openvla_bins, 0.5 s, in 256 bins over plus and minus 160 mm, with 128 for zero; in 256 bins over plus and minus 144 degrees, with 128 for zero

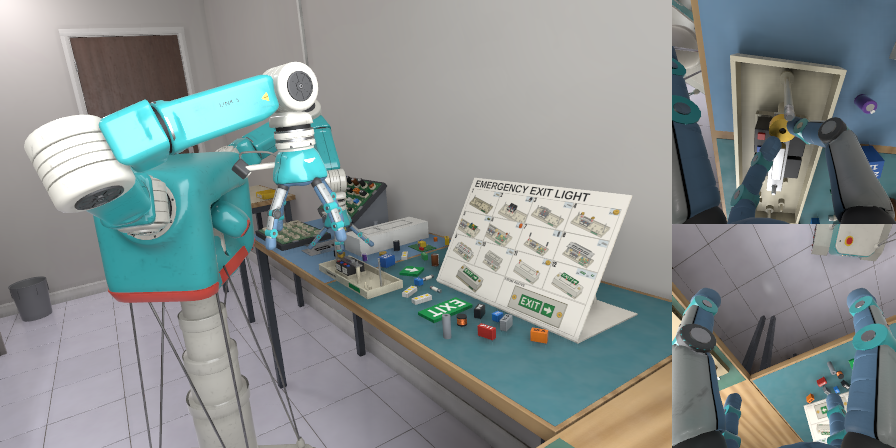R -45 8 704, 12 96 25, 69 -26 68, 126, tips 0 -73 123, 72 0 123, 0 72 123, -72 0 123. L 15 78 1383, 11 96 25, 18 -26 95, 12, tips 0 13 123, 96 0 109, 0 -13 123, -96 0 109. Base. Camera 486, -11 -96 -25

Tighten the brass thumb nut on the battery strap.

128 128 128 128 128 128 255 128 128 128 128 128 128 128 128 128 128 128 128 128 131 129 133 173 139 26 128 128 128 128 128 128 128 128 128 128 128 128 128 128 128
